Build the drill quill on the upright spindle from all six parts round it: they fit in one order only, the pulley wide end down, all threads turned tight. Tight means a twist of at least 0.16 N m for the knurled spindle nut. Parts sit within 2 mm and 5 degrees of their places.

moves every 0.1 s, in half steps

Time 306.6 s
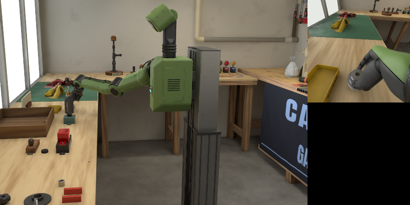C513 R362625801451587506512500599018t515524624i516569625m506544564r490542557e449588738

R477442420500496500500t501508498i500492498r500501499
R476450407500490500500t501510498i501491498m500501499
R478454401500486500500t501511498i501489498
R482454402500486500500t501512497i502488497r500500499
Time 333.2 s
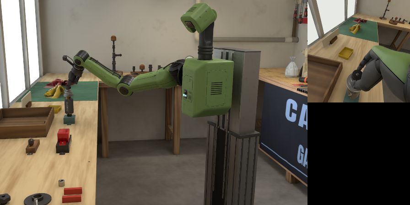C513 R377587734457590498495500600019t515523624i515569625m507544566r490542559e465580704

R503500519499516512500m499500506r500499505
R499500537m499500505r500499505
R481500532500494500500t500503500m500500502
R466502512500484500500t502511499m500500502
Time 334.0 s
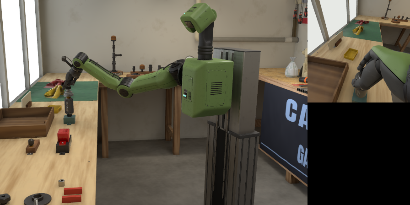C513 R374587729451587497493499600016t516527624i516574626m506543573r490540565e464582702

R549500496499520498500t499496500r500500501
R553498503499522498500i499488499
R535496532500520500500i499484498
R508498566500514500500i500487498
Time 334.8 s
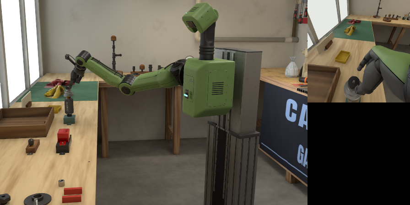C513 R377586739452588500500500600030t503511623i515569625m506543574r490540566e465579705

R463510468500484500500t517516501
R490508435500490500500t511517499
R521498441501502502500t502504500
R542494472501514502500t497498500
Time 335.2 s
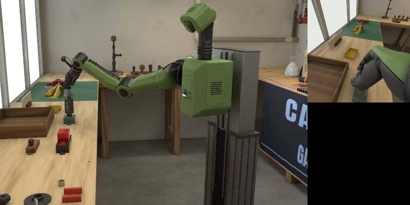C513 R374588729452587497493500600016t520527624i516573626m506543574r490540566e464582702

R549498496500520500500
R554498506499522498500t497497500i498488498
R539494533499520498500i499483498
R510496565500516500500i500487498
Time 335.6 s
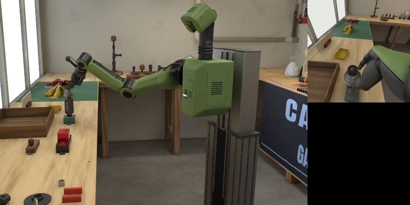C513 R383587732452588504507500600018t516524624i515570625m506543574r490540566e468584706

R481504557500500500500i499498500
R462504527500486500500i499502501
R452504508500478500500t506506500i500504501
R449510499500478500500t513510500
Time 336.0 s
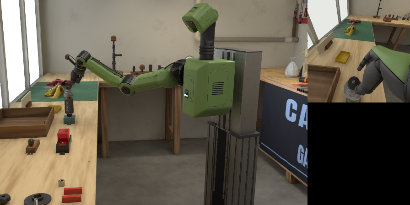C513 R377586739452588500500500600030t503511624i515569625m506543574r490540566e465579705

R463512466500484500500t517517500
R492506436502490500500t512518499
R523498444501502502500t502505500
R542494474500514502500t497498501
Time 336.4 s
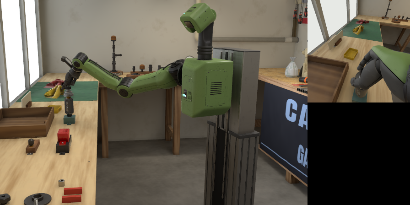C513 R373588730452588496492500600014t520527624i515570625m506543574r490540566e464583702

R547498494500520500500
R552498499500520498500t497496500i498488498
R538496512499518498500t498498500i499483498
R513496528498512500500i500485498
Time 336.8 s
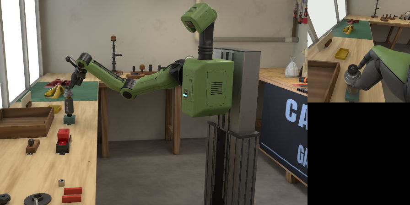C513 R382588730452587503505500600020t516524625i515574626m506543574r490540566e468585706

R499502527i500496500
R498504514500502500500i500502501
Ri500504501
hold
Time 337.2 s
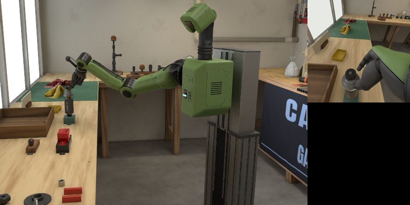C513 R382588734452588504509500600018t515523625i515569625m506543574r490540566e468583706

hold
hold
R500502502
hold
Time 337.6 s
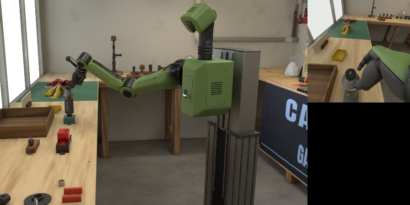C513 R382588734452588504509500600018t515523625i515570626m506543574r490540566e468584707

R500500500
R500500500
hold
hold
R482500522500494500500
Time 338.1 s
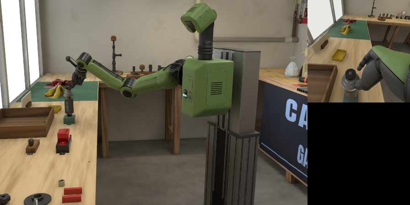C513 R382588734452588504509500600018t515523625i515570626m506543574r490540566e468584707

R463500540500486500500
R455500532500480500500
R454504511500480500500t507510500
R466506471500484500500t509517499
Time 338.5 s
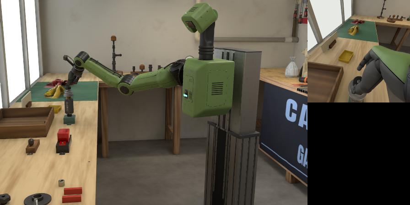C513 R374587738452588498496500600028t513513625i515570626m506543574r490540566e464579704

R492504436502490500500t506516498
R521498441501502502500t502505499
R540496473500514500500t499499500
R547500495498520500500t497496500
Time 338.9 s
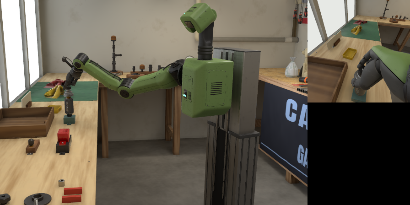C513 R375588729452587498496500600020t517527624i517580627m506543574r490540566e465583703

R553498503500522500500t498497501i499489499
R539496533500520500500i499485498
R512496565500516500500i500487498
R481502557499500498500i499497499
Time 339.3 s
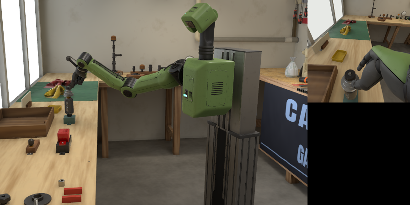C513 R383587737452587505510500599017t515523625i516568625m506543574r490540566e468583707

R462504527499486498500i499502500
R452504508500478500500
R449510499501478502500t514510500
R463512468501484502500t519516500
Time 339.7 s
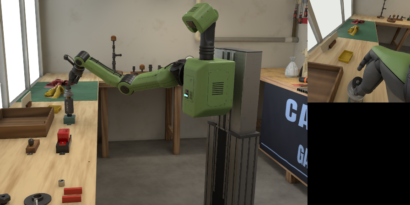C513 R374587738452588498496500600030t508512625i515569625m506543574r490540566e464578704

R489508437502490500500t513518498
R523498444500502500500t503505499
R542494472500514500500t497499500
R549498494500520500500t495496501i500498500
